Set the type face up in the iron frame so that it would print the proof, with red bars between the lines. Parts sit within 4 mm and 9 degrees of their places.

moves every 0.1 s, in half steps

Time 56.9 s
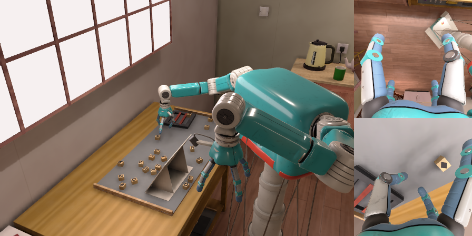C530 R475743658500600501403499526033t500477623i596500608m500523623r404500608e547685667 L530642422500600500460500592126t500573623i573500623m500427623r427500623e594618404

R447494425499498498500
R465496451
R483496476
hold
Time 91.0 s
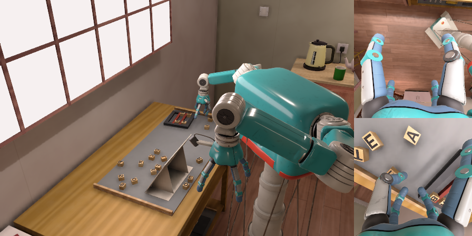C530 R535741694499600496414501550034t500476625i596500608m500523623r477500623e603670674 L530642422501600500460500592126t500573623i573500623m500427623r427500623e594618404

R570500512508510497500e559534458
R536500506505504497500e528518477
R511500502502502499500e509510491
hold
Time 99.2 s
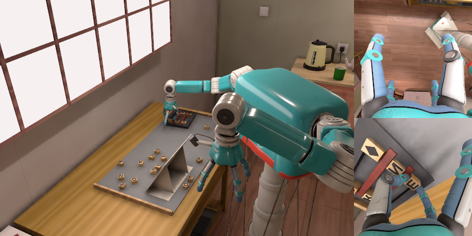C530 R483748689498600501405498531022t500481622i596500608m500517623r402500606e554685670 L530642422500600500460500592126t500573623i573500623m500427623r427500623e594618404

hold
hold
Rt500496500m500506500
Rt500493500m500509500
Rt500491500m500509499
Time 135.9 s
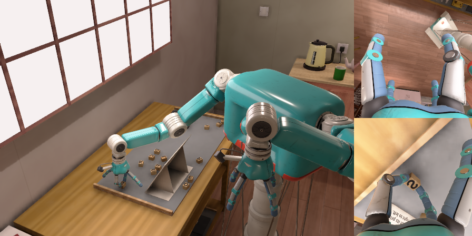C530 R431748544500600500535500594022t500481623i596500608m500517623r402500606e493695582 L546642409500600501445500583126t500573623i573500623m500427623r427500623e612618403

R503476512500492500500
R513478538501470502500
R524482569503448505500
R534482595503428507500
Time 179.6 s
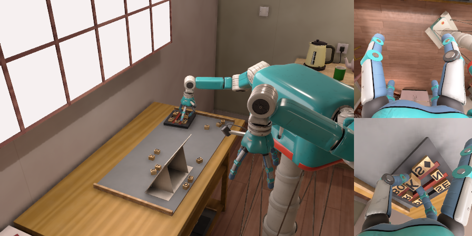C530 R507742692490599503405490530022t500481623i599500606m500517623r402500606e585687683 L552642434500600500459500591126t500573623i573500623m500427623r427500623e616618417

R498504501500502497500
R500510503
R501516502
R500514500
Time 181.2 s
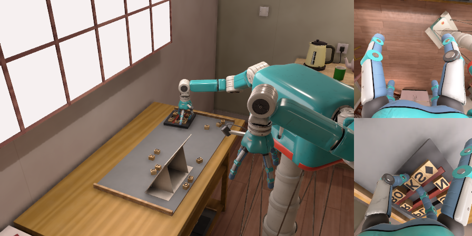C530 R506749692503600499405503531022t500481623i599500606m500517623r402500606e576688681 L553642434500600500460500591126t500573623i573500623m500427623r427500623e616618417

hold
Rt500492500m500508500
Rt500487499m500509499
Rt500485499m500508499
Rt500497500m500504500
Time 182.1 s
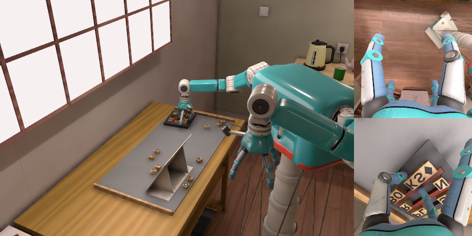C530 R506749692503600499405503531034t500476623i599500606m500524623r402500606e576688681 L552642434500600500460500591126t500573623i573500623m500427623r427500623e616618417

hold
hold
R501488502
R503478500
R504476499
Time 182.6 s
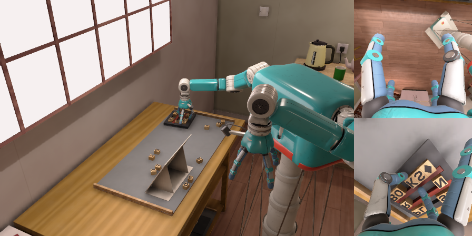C530 R506747692503600499405503531033t500477623i599500606m500523623r402500606e576687682 L552642434500600500460500591126t500573623i573500623m500427623r427500623e616618417

R512478499500504500500
R539486492500512500500
R569492483501520502500
R600494476501526502500
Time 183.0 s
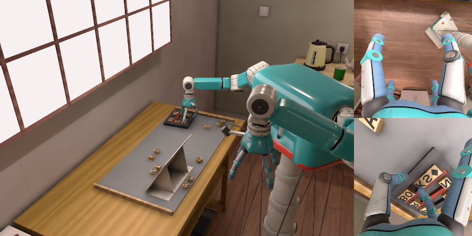C530 R515744690503600500408503539033t500477623i599500606m500523623r402500606e586687683 L552643434501600500460500591126t500573623i573500623m500427623r427500623e616618417

R620494472501532502500
R630494470501536502500
R627492469501536502500
R617494472501532502500
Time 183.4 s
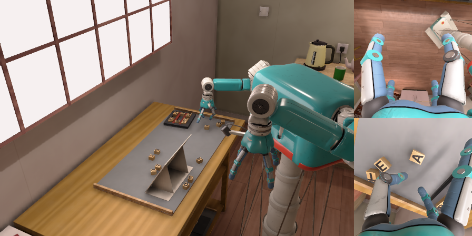C530 R538743684501600500419501559033t500477623i599500606m500523623r402500606e614688680 L553642434501600500460500591126t500573623i573500623m500427623r427500623e616618417

R603494476500528500500
R569496483498518501500
R537498491498510501500
R515498497500504500500
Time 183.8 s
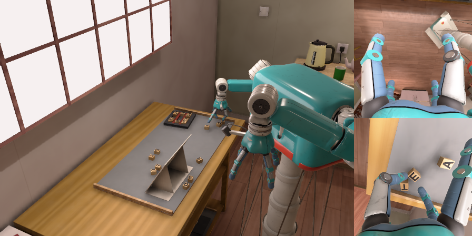C530 R558742679499600500431500573033t500477623i599500606m500523623r402500606e631687674 L553642434500600500460500591126t500573623i573500623m500427623r427500623e616618417

hold
hold
R496506501
R494514502499498498500
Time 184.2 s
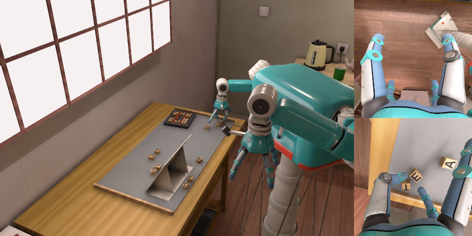C530 R558743679500600500432500573033t500477623i599500606m500523623r402500606e631687674 L553642434500600500460500591126t500573623i573500623m500427623r427500623e616618417

R491524504
R492530506500498500500
R495526503500498500500
R498522501
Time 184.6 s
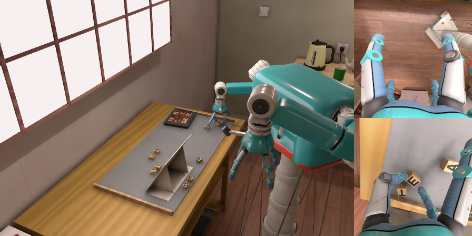C530 R556749680500600500431500572033t500477623i599500606m500523623r402500606e628689673 L553642434500600500460500591126t500573623i573500623m500427623r427500623e616618417

R500514500
R500506500
hold
hold
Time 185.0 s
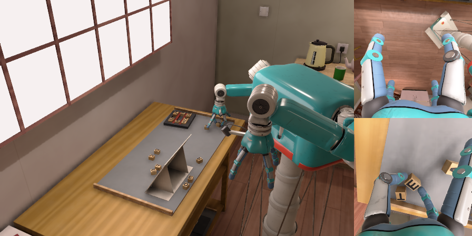C530 R556751680501600500430501572033t500477623i599500606m500523623r402500606e628690673 L553642434500600500459500591126t500573623i573500623m500427623r427500623e616618417

hold
Rt500505500m500493500
hold
hold
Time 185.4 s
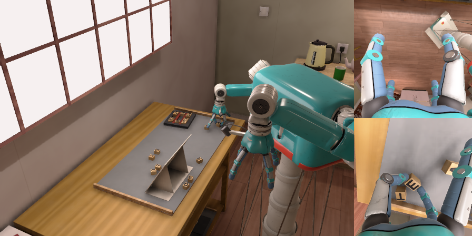C530 R556751680501600500430501572026t500480623i599500606m500519623r402500606e628690673 L553642434500600500460500591126t500573623i573500623m500427623r427500623e616618417

hold
Rt500502499m500496499
Rt500503499m500494499
Rt500504499m500493498
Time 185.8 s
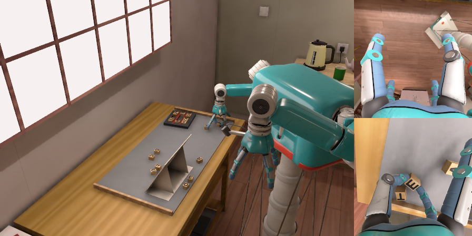C530 R556751680501600500431501572024t500481623i599500606m500518624r402500606e628690673 L553642434500600500460500591126t500573623i573500623m500427623r427500623e616618417

Rt500505499m500492498
Rt500506498m500491497
Rt500506497m500491496
hold
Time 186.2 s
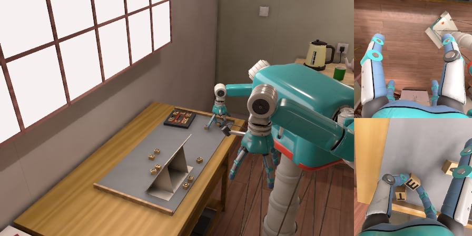C530 R556751680501600500431501572023t500481624i599500606m500517624r402500606e628690673 L553642434500600500460500591126t500573623i573500623m500427623r427500623e616618417

hold
R500490500
R500478500
R497462502500498500500
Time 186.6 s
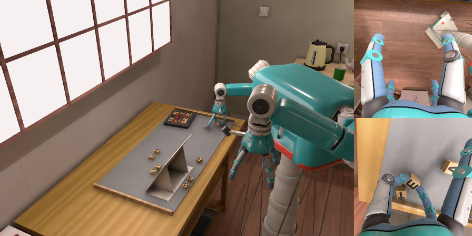C530 R556749680500600500430501572022t500481623i599500606m500517624r402500606e628689673 L553642434500600500460500591126t500573623i573500623m500427623r427500623e616618417

R489452505
R462462515500492503500
R430480525501486504500
R399492534503480505500
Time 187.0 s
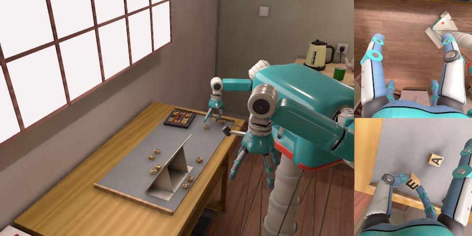C530 R548742683499600500426499568022t500481623i599500606m500517624r402500606e621688678 L553642434500600501459500591126t500573623i573500623m500427623r427500623e616618417

R381496540503476505500
R375498541503474508500
R373496543503474508500
R376496543505474507500
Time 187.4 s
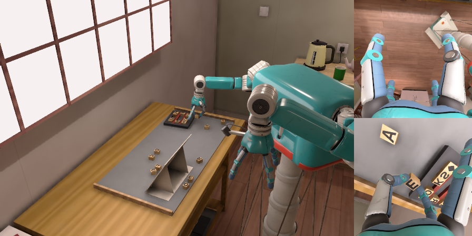C530 R521742692494600502415494552022t500481623i599500606m500517624r402500606e596687684 L553642434500600500460500591126t500573623i573500623m500427623r427500623e616618417

R376498543505474507500
R384498540505476507500
R398498535505480507500
R432498526503486505500
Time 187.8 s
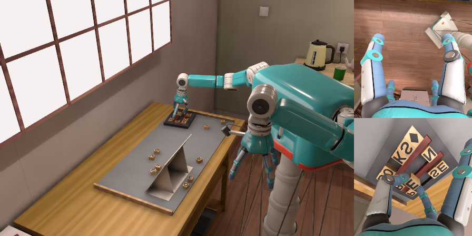C530 R495741701490599503407489536022t500481623i599500606m500517624r402500606e571684682 L552642434500600500460500591126t500573623i573500623m500427623r427500623e616618417

R466498514502492503500
R489498505
hold
hold
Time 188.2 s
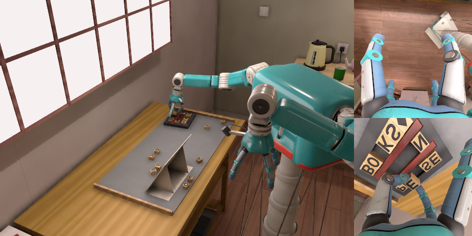C530 R490741703488599504406488532022t500481623i599500606m500517624r402500606e566683680 L553642434500600500459500591126t500573623i573500623m500427623r427500623e616618417

R498500501
R496502501502500499500
R493504500502498499500
R493504500
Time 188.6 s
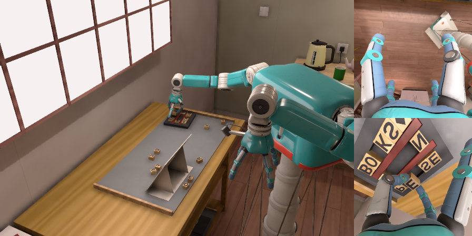C530 R489742703489599504406488531022t500481623i599500606m500517624r402500606e564683679 L552642434500600500460500591126t500573623i573500623m500427623r427500623e616618417

R496508501
R501514502
R503514500
R502512499
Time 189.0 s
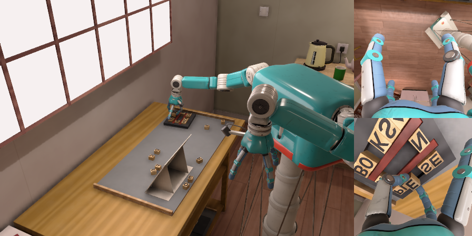C530 R488745703489599504406488531022t500481623i599500606m500517624r402500606e563684678 L552642434500600500460500591126t500573623i573500623m500427623r427500623e616618417

R502506499
R503502500
R501502502499500496500
R500504503497500492500
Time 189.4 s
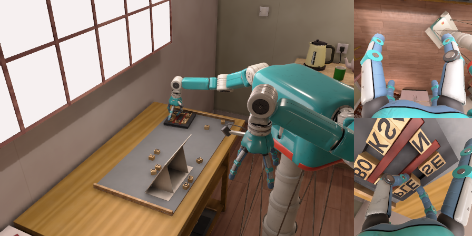C530 R488747703490599504406489531022t500481623i599500606m500517624r402500606e562684678 L553642434500600500460500591126t500573623i573500623m500427623r427500623e616618417

R498506504496500491500
R498506504496500488500
R499502506496500488500
R499500506498500490500
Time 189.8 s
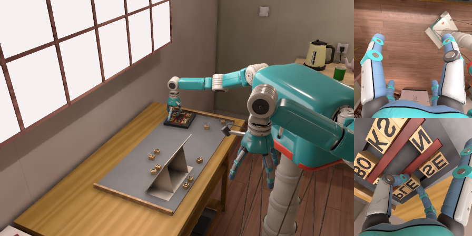C530 R488748704498600501405498532022t500481623i599500606m500517624r402500606e555682675 L552642434500600500459500591126t500573623i573500623m500427623r427500623e616618417

hold
hold
hold
Rt500494500m500506500
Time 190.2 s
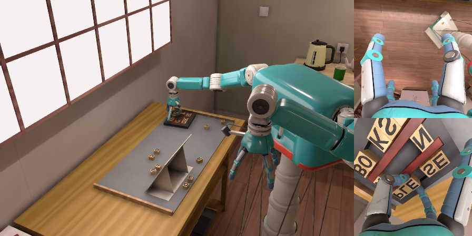C530 R488748704501600501405501532022t500481623i599500606m500517624r402500606e552682674 L552642434500600500459500591126t500573623i573500623m500427623r427500623e616618417

Rt500489500m500509500
Rt500487499m500509499
Rt500496500m500506500
Rt500504500m500501500
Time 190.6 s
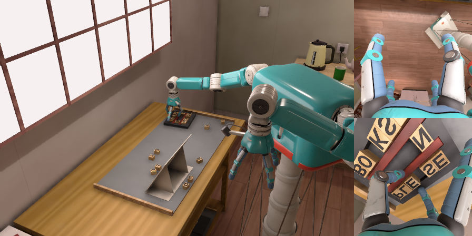C530 R488748704501600501405500532042t500470623i599500606m500525623r402500606e552682674 L552642434500600500459500591126t500573623i573500623m500427623r427500623e616618417

Rt500506500m500498500
Rt500505500
hold
hold
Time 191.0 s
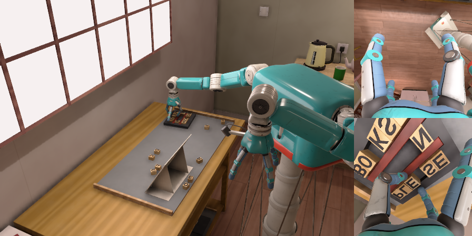C530 R488748704501600501405500532034t500477623i599500606m500524623r402500606e552682674 L552642434500600500459500591126t500573623i573500623m500427623r427500623e616618417

hold
R501488502
R503478500
R513468494
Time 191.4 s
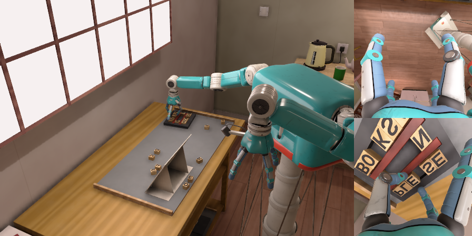C530 R488746704501600501405500532033t500477623i599500606m500523623r402500606e553681675 L552642434500600501460500591126t500573623i573500623m500427623r427500623e616618417

R527466486
R553476470
R578490455498498501500
R599498443
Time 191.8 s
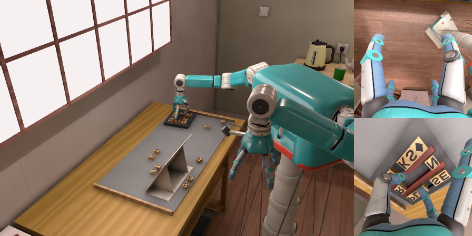C530 R502742696500600501405500531033t500477623i599500606m500523623r402500606e570683682 L552642434501600501460500591126t500573623i573500623m500427623r427500623e616618417

R609498436498498501500
R613498431500496500500
R614498429
R608498434497498500500
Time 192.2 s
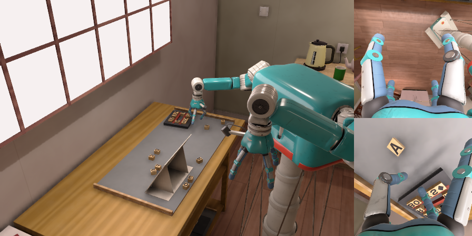C530 R526742681500600501404500529033t500477623i599500606m500523623r402500606e596686684 L552642434501600501459500591126t500573623i573500623m500427623r427500623e616618417

R597500439497498500500
R569500456
R537498476500498500500
R515498490
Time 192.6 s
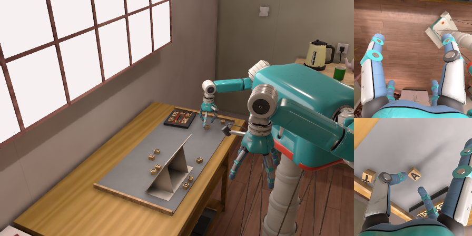C530 R539742673500600500404499528033t500477623i599500606m500523623r402500606e611686682 L553642434500600500460500591126t500573623i573500623m500427623r427500623e616618417

hold
hold
R498504501499498498500
R496514501499496498500
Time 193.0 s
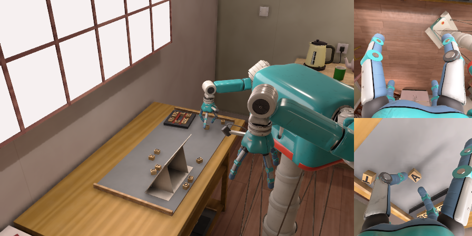C530 R539743673500600500404500527033t500477623i599500606m500523623r402500606e611686682 L553642434500600500459500591126t500573623i573500623m500427623r427500623e616618417

R493524500500496500500
R493528500500496500500
R496526501498496501500
R498522501
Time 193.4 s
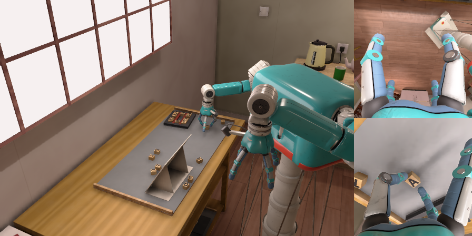C530 R538750673500600499403500524033t500477623i599500606m500523623r402500606e610688681 L552642434500600500459500591126t500573623i573500623m500427623r427500623e616618417

R500512500500500500500
R500506500
hold
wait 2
Rt500505500m500493500
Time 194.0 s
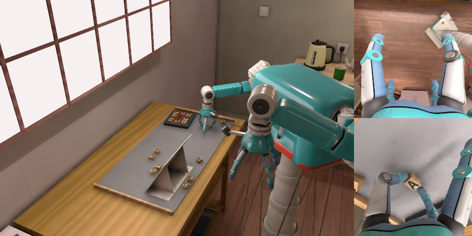C530 R538751673500600500403500525033t500477623i599500606m500523623r402500606e609689681 L553642434500600500459500591126t500573623i573500623m500427623r427500623e616618417

hold
hold
R503498500
Rt500502500m500496499
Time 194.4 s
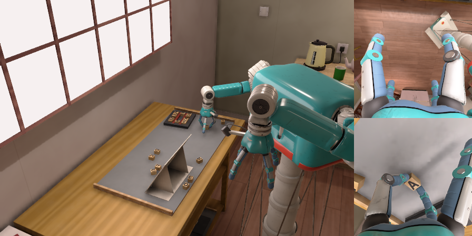C530 R538751673500600500403500525025t500481623i599500606m500519624r402500606e609689681 L552642434500600500459500591126t500573623i573500623m500427623r427500623e616618417

Rt500503500m500494499
Rt500504499m500492498
Rt500505498m500491497
Rt500505497m500491496
Rm500491495
hold
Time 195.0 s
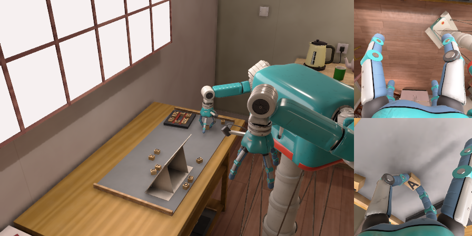C530 R538751673500600500403500525023t500481623i599500606m500517623r402500606e610689681 L553642434500600500460500591126t500573623i573500623m500427623r427500623e616618417

R500498500
R500496500
R500490500
R500482500
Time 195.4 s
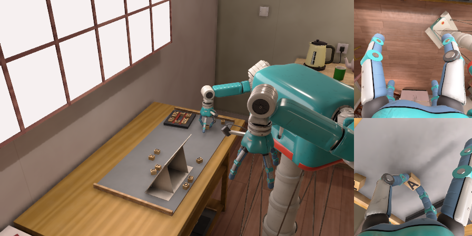C530 R538750673500600499403500524023t500481623i599500606m500516623r402500606e610689681 L552642434500600500459500591126t500573623i573500623m500427623r427500623e616618417

R498480501500496500500
R493482505500488500500
R482486513500468500500
R469488519498446501500
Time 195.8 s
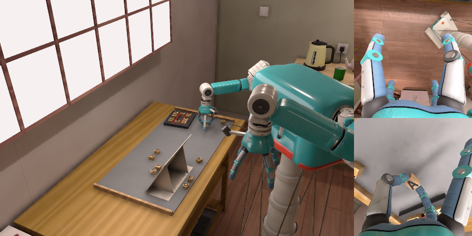C530 R535747675500600499400500507023t500480623i599500606m500516623r402500606e607686683 L553642434500600501460500591126t500573623i573500623m500427623r427500623e616618417

R457488523500426503500
R451488527500414503500
R447486530500410503500e447470518
R447484530500408503500e449474514
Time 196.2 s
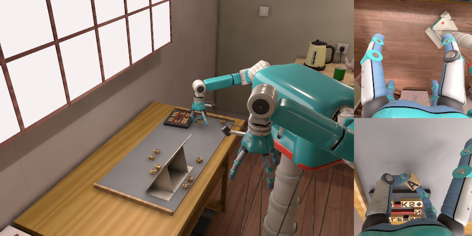C530 R524745681499600499416499445023t500480623i599500606m500516623r402500606e597679688 L552642434500600500459500591126t500573623i573500623m500427623r427500623e616618417

R447486530502408503500
R449486528502408503500
R448486527501408504500
R448488527501408504500
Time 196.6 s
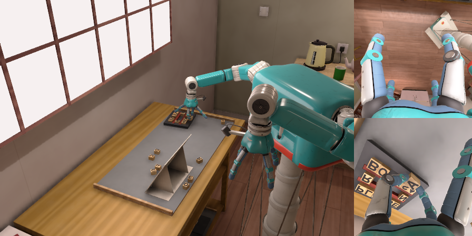C530 R512742687498600498471498404023t500480623i599500606m500516623r402500606e586673690 L552642434500600500460500591126t500573623i573500623m500427623r427500623e616619417

R449492528502406506500
R451494527501406509500
R454496525502408510500
R453498523504408512500
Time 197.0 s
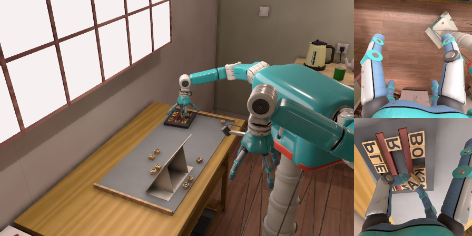C530 R501741693494600497540500408023t500480623i599500606m500516623r402500606e576671689 L552642434500600500460500591126t500573623i573500623m500427623r427500623e616619417

R451498525505408514500
R453498523505410514500
R457498523506416513500
R464498518508428511500
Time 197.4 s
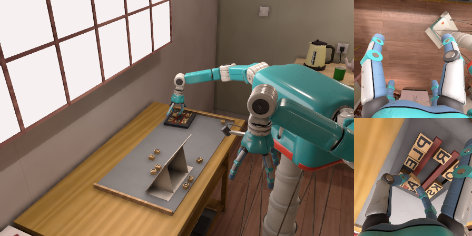C530 R491741698487599494587508451023t500480623i599500606m500516623r402500606e568672686 L552642434500600500459500591126t500573623i573500623m500427623r427500623e616619417

R476498512506452508500
R489498508503474505500
hold
R501498502501498502500
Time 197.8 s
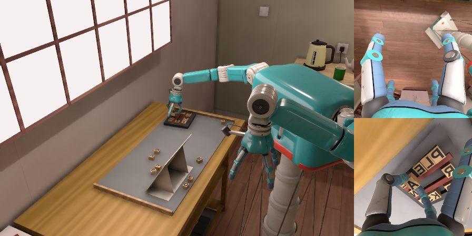C530 R488741699485599494594512467023t500480623i599500606m500516623r402500606e565672685 L552642434500600500459500591126t500573623i573500623m500427623r427500623e616619417

hold
hold
R500500500501500502500
R498502501501498504500
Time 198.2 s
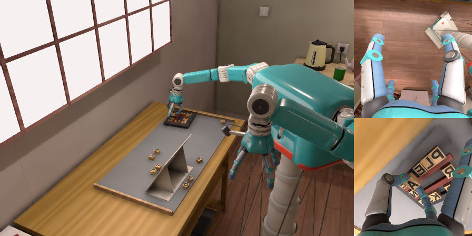C530 R488742699484599495594514467023t500480623i599500606m500516623r402500606e565672685 L552642434500600500459500591126t500573623i573500623m500427623r427500623e616619417

R500502503501498504500
R500504503501498504500
R500504500
R500506500
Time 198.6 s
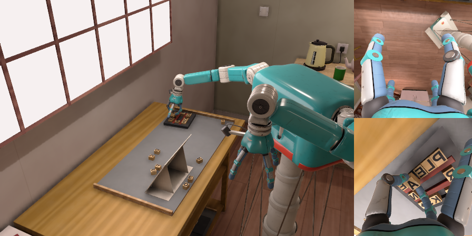C530 R488743700482598495594516469023t500480623i599500606m500516623r402500606e566673685 L552642434500600500460500591126t500573623i573500623m500427623r427500623e616619417

R502504503e496496501
R502500506e495486503
R502498506e497488502
R501498502502500499500
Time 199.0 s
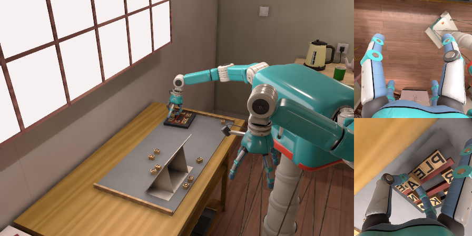C530 R488744700482598495594516469023t500480623i599500606m500516623r402500606e565672685 L552642434500600501460500591126t500573623i573500623m500427623r427500623e616618417

R500502497506500498500
R499506496512500496500
R499508496515500494500
R499508496514500495500
